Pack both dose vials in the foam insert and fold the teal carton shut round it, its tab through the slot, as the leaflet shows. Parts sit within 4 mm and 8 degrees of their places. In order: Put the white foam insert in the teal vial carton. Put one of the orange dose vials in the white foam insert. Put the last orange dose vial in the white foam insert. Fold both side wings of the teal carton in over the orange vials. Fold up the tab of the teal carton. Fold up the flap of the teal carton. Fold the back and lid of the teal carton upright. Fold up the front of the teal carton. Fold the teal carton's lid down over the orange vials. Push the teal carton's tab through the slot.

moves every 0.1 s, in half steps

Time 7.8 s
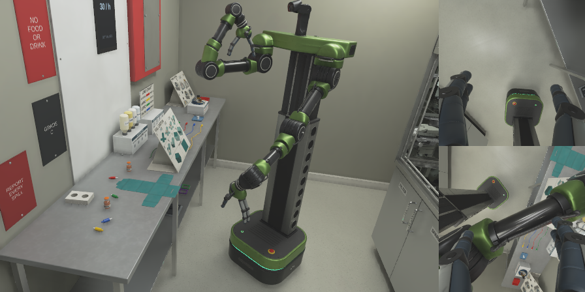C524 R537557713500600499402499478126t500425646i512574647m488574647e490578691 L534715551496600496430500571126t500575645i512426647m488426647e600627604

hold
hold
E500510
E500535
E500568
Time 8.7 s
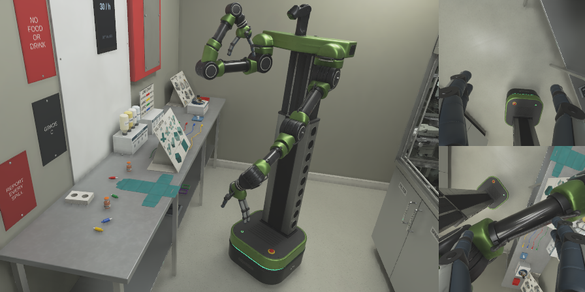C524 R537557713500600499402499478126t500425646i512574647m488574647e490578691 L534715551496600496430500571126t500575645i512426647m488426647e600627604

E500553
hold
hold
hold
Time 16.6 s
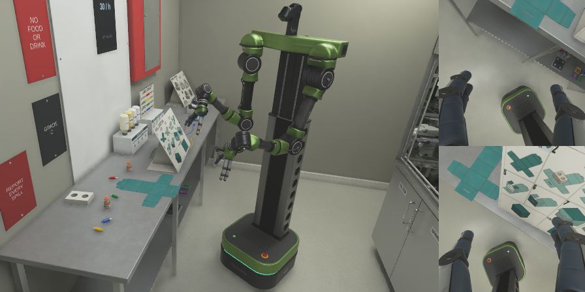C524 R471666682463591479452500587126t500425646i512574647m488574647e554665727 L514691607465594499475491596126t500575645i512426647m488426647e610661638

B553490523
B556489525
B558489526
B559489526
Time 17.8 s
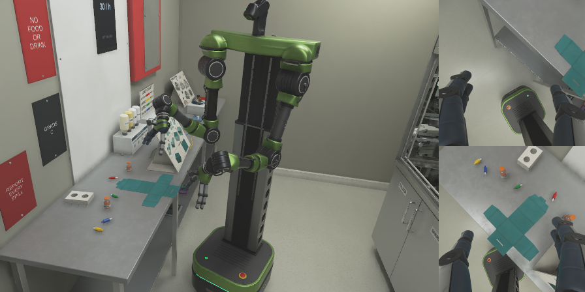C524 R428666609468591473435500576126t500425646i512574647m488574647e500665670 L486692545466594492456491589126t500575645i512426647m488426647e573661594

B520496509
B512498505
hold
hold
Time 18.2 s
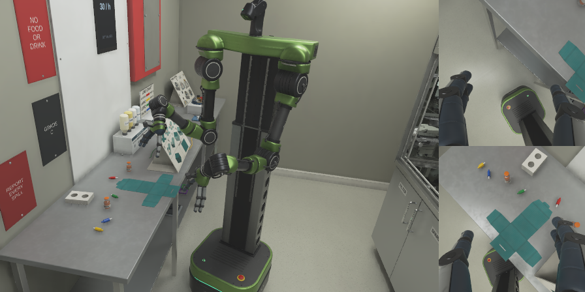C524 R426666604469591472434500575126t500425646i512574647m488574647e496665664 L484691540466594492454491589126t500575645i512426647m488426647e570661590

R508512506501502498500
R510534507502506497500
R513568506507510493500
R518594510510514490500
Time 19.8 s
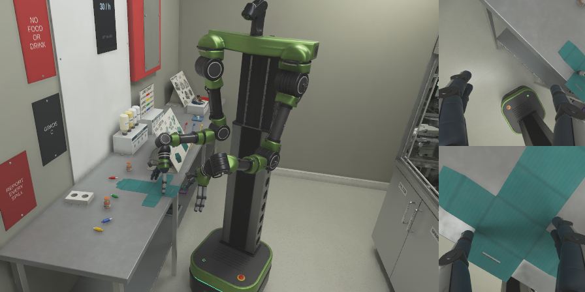C524 R436720611480597491451498587126t500425646i512574647m488574647e513662675 L485691541466594492454491589126t500575645i512426647m488426647e570661590

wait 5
R500498500
hold
hold
hold
R500508500502502501500
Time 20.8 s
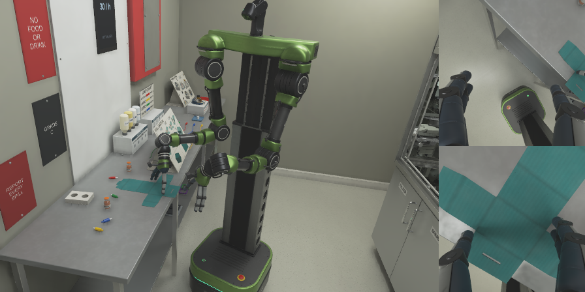C524 R435720611479597491451498587126t500425646i512574647m488574647e513662675 L485691541466594492454491589126t500575645i512426647m488426647e570661590

R501516498
R501518498
R500514500
R502510501
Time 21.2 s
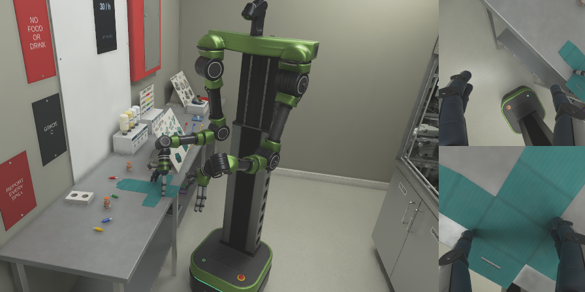C524 R435723610479597492452497588126t500425646i512574647m488574647e512662675 L485691541466594492454491589126t500575645i512426647m488426647e570661590

R502506501
hold
hold
hold
R501502496
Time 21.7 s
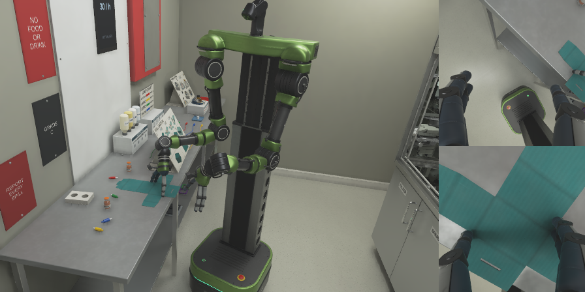C524 R435724610479597491452497588126t500424645i512574647m488574647e512662675 L485691541466594492454491589126t500575645i512426647m488426647e570661590

R501502488500504500500
R501502474500508500500
R499502463500510500500
R500502454500512500500
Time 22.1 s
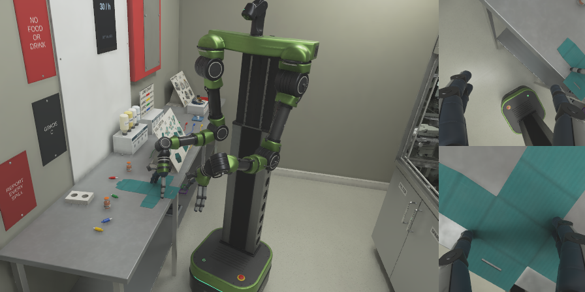C524 R435724607479597492454498589126t500424645i512574647m488575646e510663675 L485691541466594492454491589126t500575645i512426647m488426647e570661590

R501502450500514500500m500498501
R499502448500514500500t500501501
R499502448500514500500
R500502451500514500500m500497501
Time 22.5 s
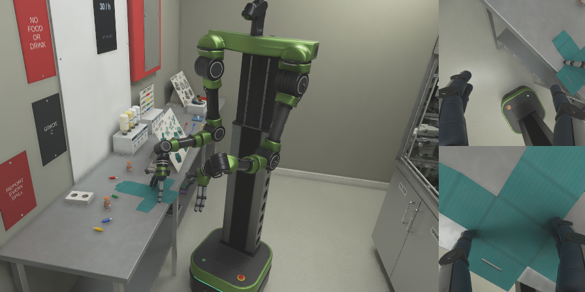C524 R435724598479597494462498592126t500424645i512574647m488576646e505664674 L485691541466594492454491589126t500575645i512426647m488426647e570661590

R500502454502514501500
R502504462502510501500t500501500
R501504474500508500500m500497501
R500504486t500501500
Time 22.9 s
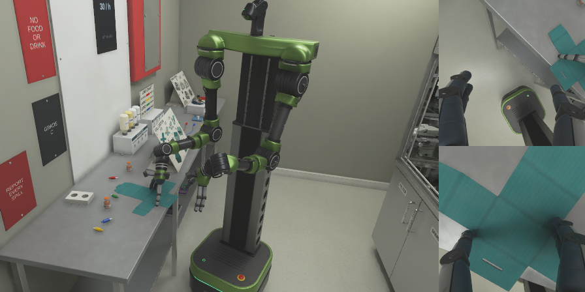C524 R434724590478597495469498595126t500425646i512574647m488575646e501664671 L485691541466594492454491589126t500575645i512426647m488426647e570661590

hold
Rm500496502
Rm500495502
hold
R503502499t500504499i500496500m500492501
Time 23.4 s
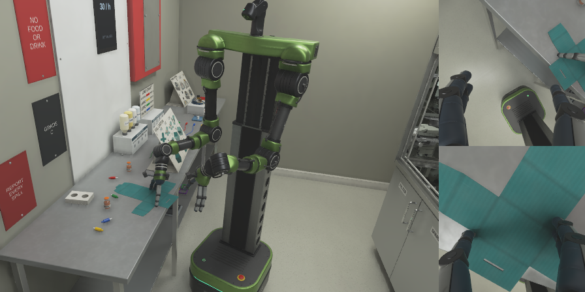C524 R434724589478597495470498595126t500426646i512574647m488575646e501664671 L485691541466594492454491589126t500575645i512426647m488426647e570661590

R503494499t500511500i500488500m500486501
R502484501t500512500
R502462501t500512500i500489499m500488500
R497442501t500505501i500498501m500497501
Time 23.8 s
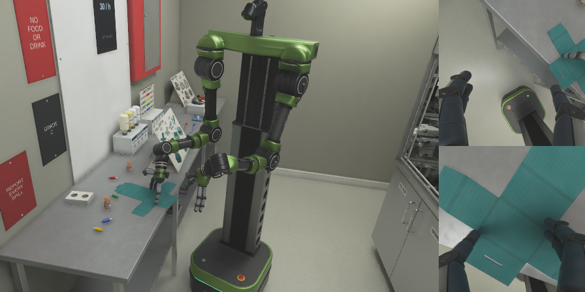C524 R434720589478598496470498595104t500439646i512560647m488560647e501665671 L484691540466594492454491589126t500575645i512426647m488426647e570661590

R488428499t500517502i500487502m500487502
R471426497501502503500t500503500i500497500m500497500
R444436493501504503500t500502499i500498499m500498499
R417452489499508504500t500498499i500502499m500502499
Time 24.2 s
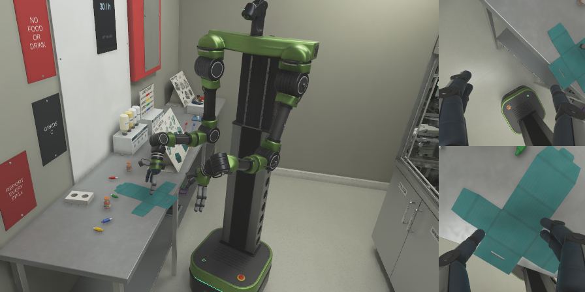C524 R429709588477597496471497596093t500445646i512555648m488555648e498665668 L485691541466594492454491589126t500575645i512426647m488426647e570661590

R394472485498512506500t500513500i500492500m500492500
R380488483499516509500t500499499i500500499m500500499
R374494482498516511500
R372496482498518511500t500492499
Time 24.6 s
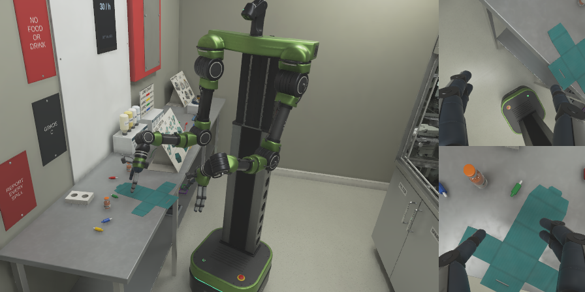C524 R405706585472596497481497598092t500445645i512555647m488555647e486665658 L484691541466594492454491589126t500575645i512426647m488426647e570661590

R372496482498518511500i500502500m500502500
R372496482498518511500
R372498482498516511500
R372498482497516512500
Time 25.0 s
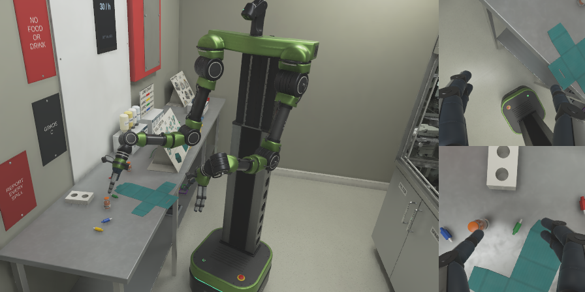C524 R384705582467595499490498600095t500443645i512556647m488556647e472661649 L484691541466594492454491589126t500575645i512426647m488426647e570661590

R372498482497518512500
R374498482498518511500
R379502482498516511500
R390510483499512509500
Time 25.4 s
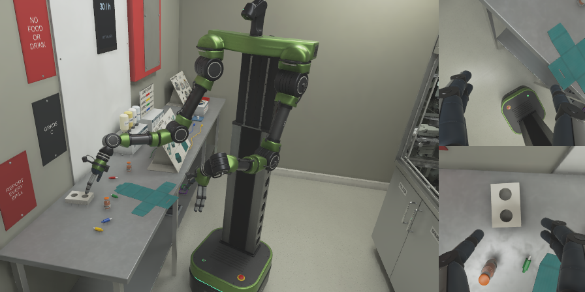C524 R358706578461592502502499600095t500443645i512556647m488556647e456654640 L484691541466594492454491589126t500575645i512426647m488426647e570661590

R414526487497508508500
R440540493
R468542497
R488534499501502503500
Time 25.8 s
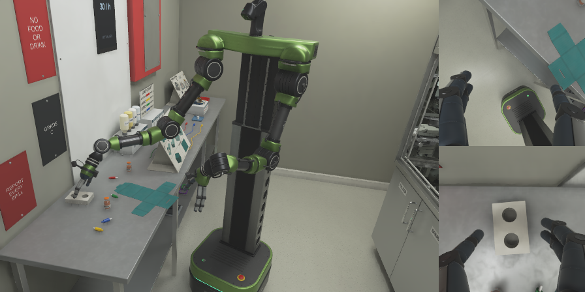C524 R347712576460591502505500600095t500443645i512556647m488556647e445647636 L484691541466594492454491589126t500575645i512426647m488426647e570661590

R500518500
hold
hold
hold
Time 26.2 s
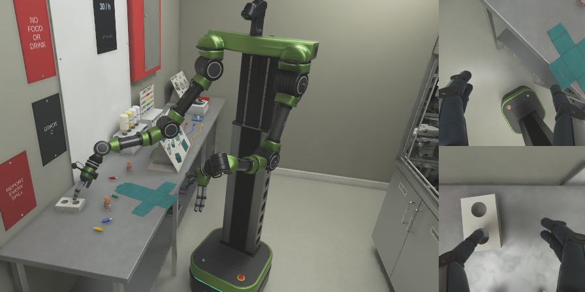C524 R347715576459591503506499600095t500443645i512556647m488556647e444646635 L485691541466594492454491589126t500575645i512426647m488426647e570661590

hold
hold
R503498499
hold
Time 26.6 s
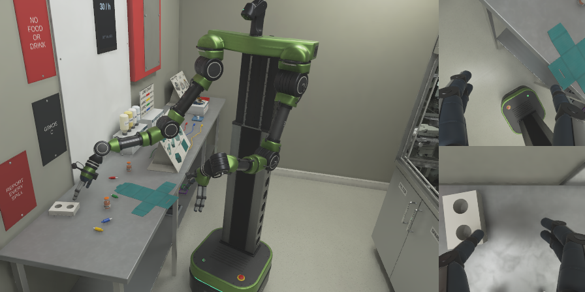C524 R347715576459591503506499600095t500443645i512556647m488556647e444646635 L484691541466594492454491589126t500575645i512426647m488426647e570661590

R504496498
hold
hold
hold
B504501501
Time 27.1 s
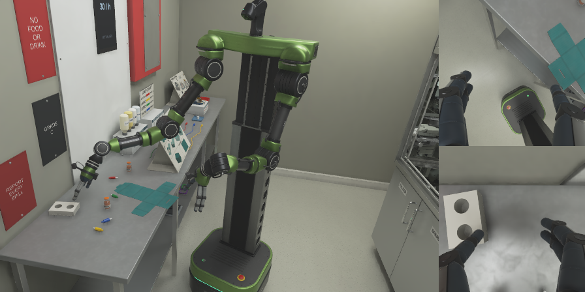C524 R347715576459591503506499600095t500443645i512556647m488556647e444646635 L484691541466594492454491589126t500575645i512426647m488426647e570661590

B514504501
B526507502
B536510503
B540512504
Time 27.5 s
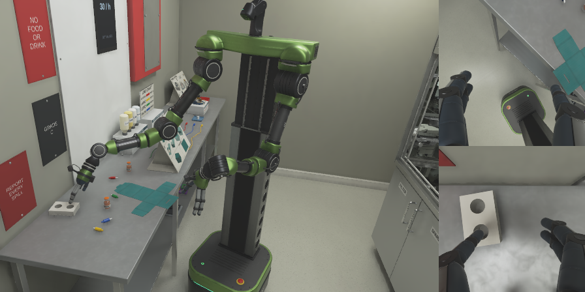C524 R345714565459591502505500600095t500443645i512556647m488556647e442646624 L483691531466594491454492588126t500575645i512426647m488426647e568661580

R501502496 B538511503
B530509502
B517505502
hold
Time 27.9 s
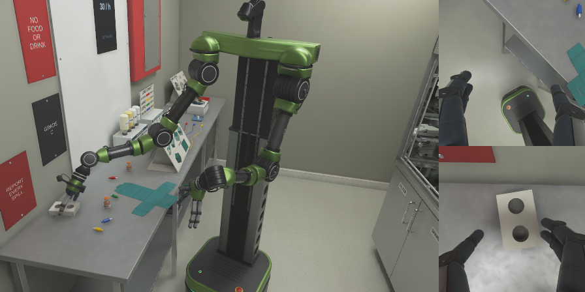C524 R343716548459591503504499600095t500443645i512556647m488556647e440647610 L481692515466594492453491588126t500575645i512426647m488426647e566661567

hold
hold
hold
hold
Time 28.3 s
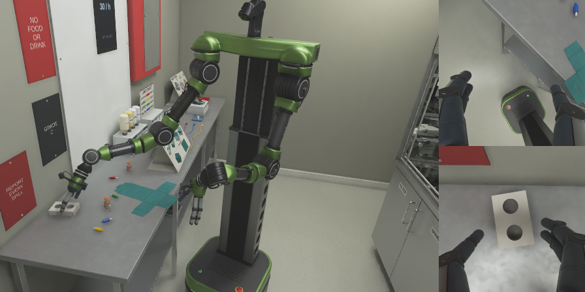C524 R343714551459591502504500600095t500443645i512556647m488556647e440646610 L481691518466594491453492588126t500575645i512426647m488426647e566661567

hold
hold
hold
hold
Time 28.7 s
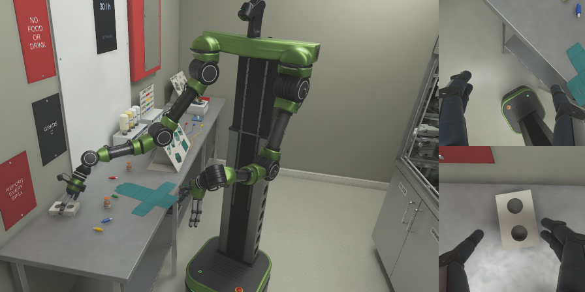C524 R343715549459591502504499600095t500443645i512556647m488556647e440646610 L481692516466594492453491588126t500575645i512426647m488426647e566661567

hold
hold
hold
R495500504499498504500
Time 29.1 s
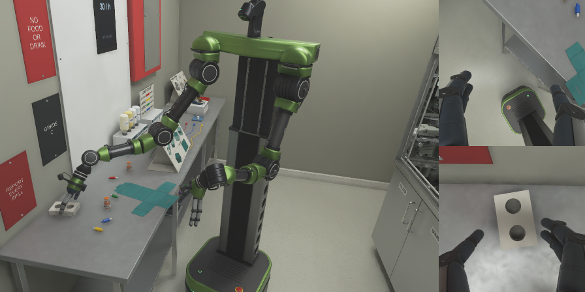C524 R343715550459591502504499600095t500443645i512556647m488556647e440646610 L481691516466594491453491588126t500575645i512426647m488426647e566661567

R487504508500494507500
R480510515499490512500
R477518515499490512500
R482526512500492510500
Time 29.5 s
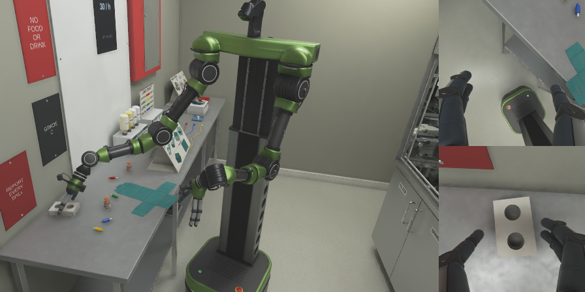C524 R339717551454589500500500600095t500443645i512556647m488556647e438646611 L481691516466594491453491588126t500575645i512426647m488426647e566661567

R491530506
R499526502
R503518500
hold
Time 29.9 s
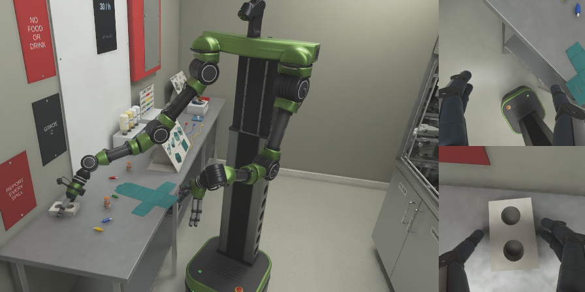C524 R338722552452588499498499600095t500443645i512556647m488556647e435643610 L481691516466594491453491588126t500575645i512426647m488426647e566661567

L503498502
hold
hold
hold
Rt500509500i500492500m500492500
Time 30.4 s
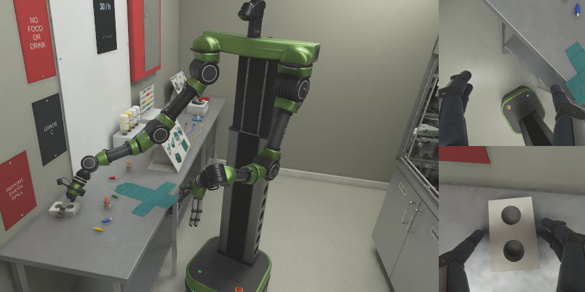C524 R338723552452588499498499600095t500443645i512556647m488556647e435643610 L481691516466594491453491588126t500575645i512426647m488426647e566661567

Rt500512500i500488500m500488500
R503498502t500512500i500488500m500488500
Rt500512500i500488500m500487500
Rt500505500i500495500m500488500
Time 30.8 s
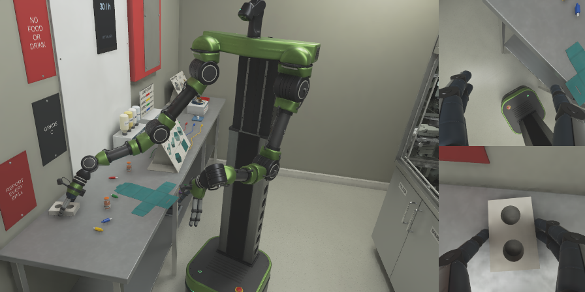C524 R338722552452588500498499600072t500456645i512544647m488547646e435643610 L481691517466594491453491588126t500575645i512426647m488426647e566661567

Rt500501500i500499500m500494500
Rt500499500m500495500
Rt500504500i500498500m500498500
Rt500508499i500495499m500496500
Rt500511499i500492500m500493500
hold
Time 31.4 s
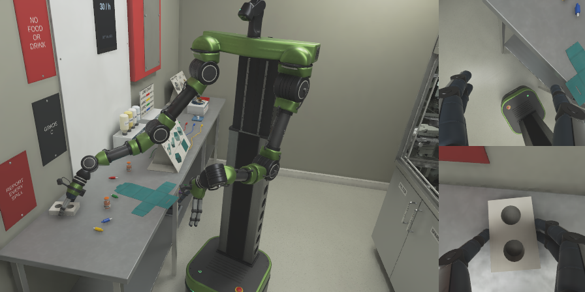C524 R338722552452588500498499600068t500458645i512543646m488544646e435643610 L481691516466594491453491588126t500575645i512426647m488426647e566661567

Rt500509499i500491500m500491500
hold
hold
R503490500
R503478500
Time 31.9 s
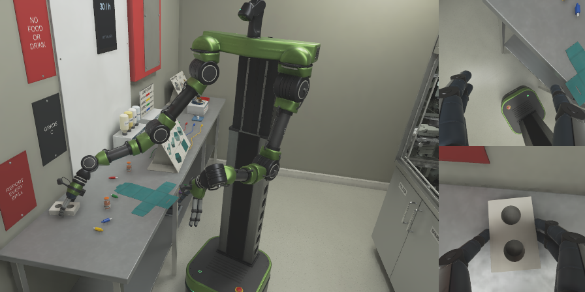C524 R338722552452588500498499600067t500459645i512543647m488543646e435643610 L481691516466594491453491588126t500575645i512426647m488426647e566661567

R504456501
R508438503
R519424508500498500500
R534422514502496497500
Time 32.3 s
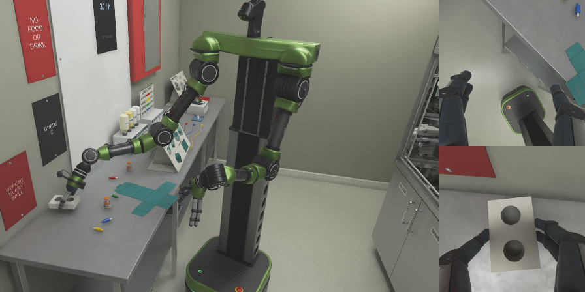C524 R340711552452588499497499600067t500459645i512543647m488543646e440647612 L481691516466594491453491588126t500575645i512426647m488426647e566661567

R560432523509486491500
R584448530516476484500
R605464538522460476500
R616476543525450471500
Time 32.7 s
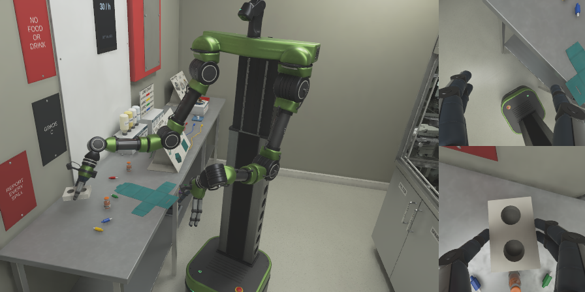C524 R355702558461592500479491597067t500458645i512543647m488543646e448653617 L481691516466594491453491588126t500575645i512426647m488426647e566661567

R621484547521444473500
R623490551514444480500
R627496553503448490500
R630500555492452497500
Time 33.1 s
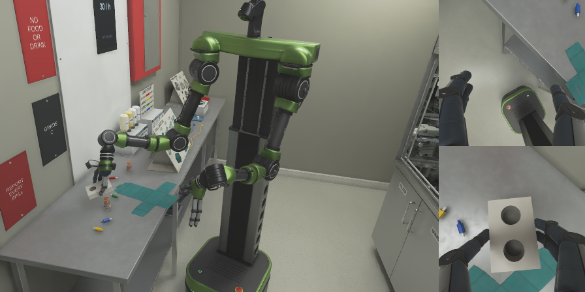C524 R374701566470595497450488586067t500458645i512543647m488543646e458659623 L481691516466594491453491588126t500575645i512426647m488426647e566661567

R630504555486456500500
R630506555483456503500
R628508554482458504500
R628508554482458504500
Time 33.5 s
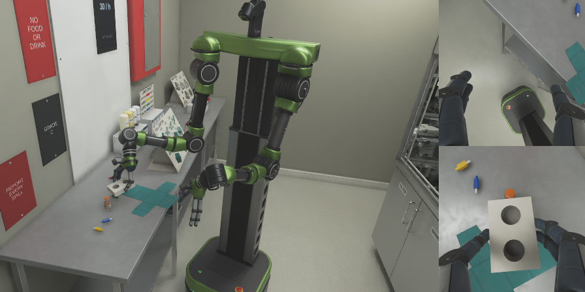C524 R400702577472593477427494568067t500458645i512543647m488543646e478664635 L481691517466594491453491588126t500575645i512426647m488426647e566661567

R628508554482458504500
R627508553482458504500
R623512551481460506500
R617520549481464509500
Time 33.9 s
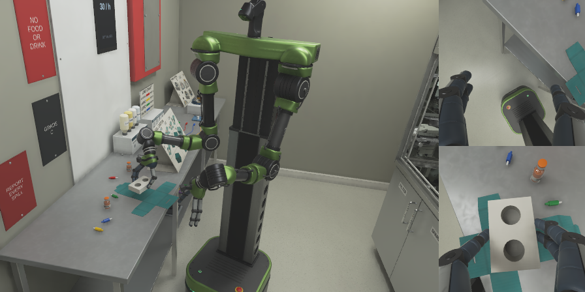C524 R423704586476589460412498547067t500458645i512543647m488543646e499664643 L481691516466594491453491588126t500575645i512426647m488426647e566661567

R599534541488474504500
R576548532496482499500
R546556518
R526560511
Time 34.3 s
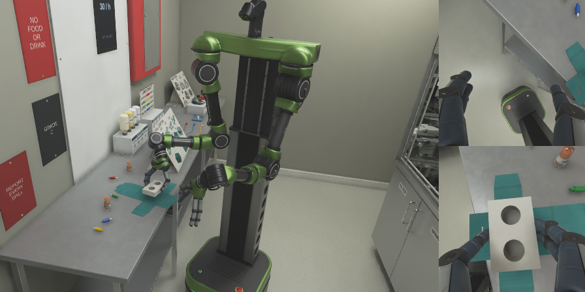C524 R435712591480587455408499538067t500458645i512543647m488543646e513662646 L481691516466594491453491588126t500575645i512426647m488426647e566661567

R513558506
R505552503501500498500
R502538501
R502526501
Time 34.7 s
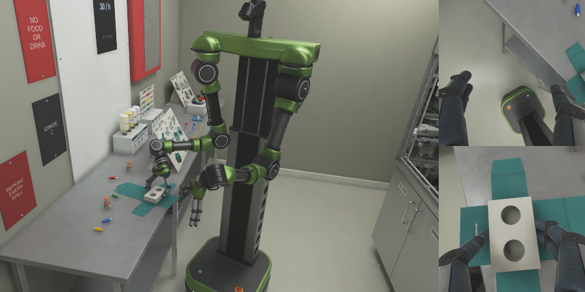C524 R436721591481587455407499538067t500458645i512543647m488543646e513661646 L481691516466594491453491588126t500575645i512426647m488426647e566661567

hold
R502506501
hold
R502502501
hold
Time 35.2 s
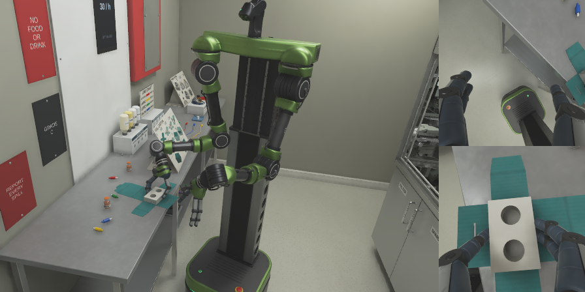C524 R436722591480587455407498538067t500458645i512543647m488543646e513661646 L481691516466594491453491588126t500575645i512426647m488426647e566661567

R502500501500500500500
hold
hold
hold
R502498501500500500500
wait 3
Rt500509500i500492499m500493500 Lt500499500i500501500m500501500
Rt500504500i500496500m500497500 L504498501t500491500i500509500m500509500
Rt500499500i500501500m500501500 L507498497t500488500i500512500m500512500
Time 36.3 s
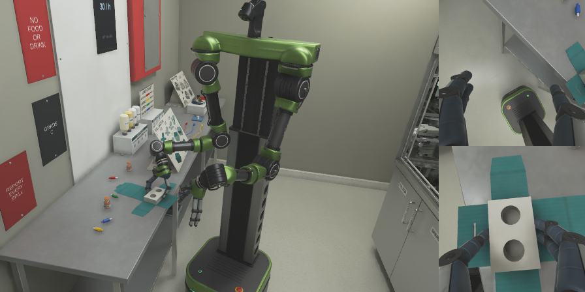C524 R436722591480587456407498538068t500458645i512543647m488543647e513661647 L481691516466594491453491588126t500573646i512428647m488428647e566661567

R502492501498500499500t500499500i500502500m500502500 L511496495500502500500t500489500i500511500m500511500
R502480501t500497500i500503500m500503500 L513496492t500489500i500511500m500511500
R501460498t500496500i500504500m500504500 L515494489500504500500t500489500i500511500m500511500
R502442494t500493500i500506500m500505500 L518494488t500489500i500511500m500511500
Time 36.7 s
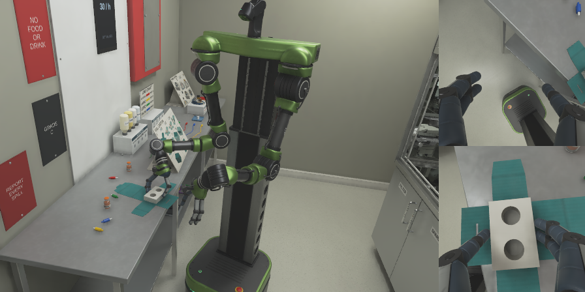C524 R436719591480587455407499538073t500455645i512546647m488546647e513661646 L483691515466594492454491588098t500558646i512443647m488443647e566661566

R505430476i500503500m500503500 L517492490500504500500t500489500i500511500m500511500
R510430455501500498500 L517494490t500489498i500511497m500511497
R514442424t500499500 L518494488t500489494i500511493m500511493
R519458401502500497500 L518494488500502500500t500488489i500512488m500512488
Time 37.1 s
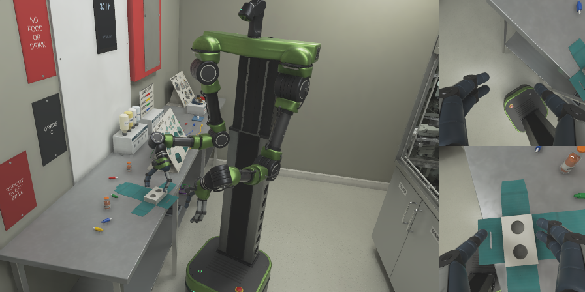C524 R437707583481588456407499538082t500450645i512549647m488549647e511662649 L486690513466594493456491589071t500545644i512457644m488457644e567660565

R523472381502500497500 L518494488500504500500t500487485i500512486m500512486
R524480370505502496500 L517494490500504500500t500495497i500502500m500502500
R524486365505502496500 L517494490500504500500t500490497i500506498m500506498
R525488364505500496500 L514494490t500498498i500501499m500501499
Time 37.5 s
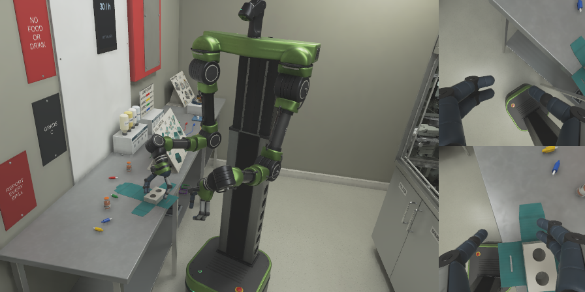C524 R441703561482590460408499539082t500450645i512549647m488549647e498664648 L489689510466594493458491590052t500534635i512465637m488465637e567660564

R527488365502500497500 L513496492500502500500t500492495i500507495m500507495
R526486366502500497500 L511498495t500488493i500510495m500510495
R524486365503500495500 L507498497t500503500i500498500m500498500
R524486365505500496500 Lt500505499i500498498m500498498
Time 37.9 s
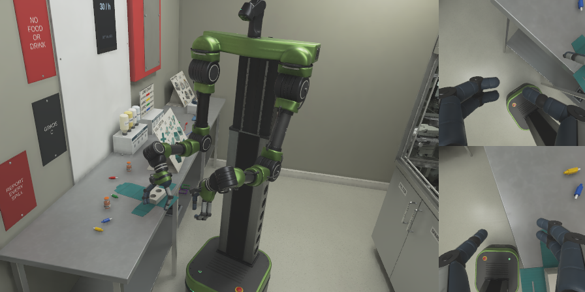C524 R446701536484591462408500539082t500450645i512549647m488549647e485665635 L491688509466594494459491591032t500524629i512474632m488474632e567660563

R525488364505500496500
R524486365504502498500
R524486365504502498500
R525486368505500496500
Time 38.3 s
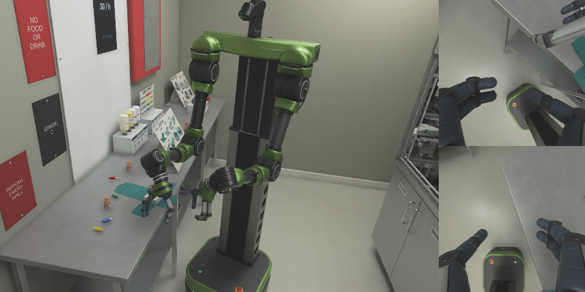C524 R450699512485593466408500540082t500450645i512549647m488549647e477661615 L491688509466594494459491591044t500531629i512470631m488470631e567660563

R523488374
R521490387502500497500
R515492417
R508494447
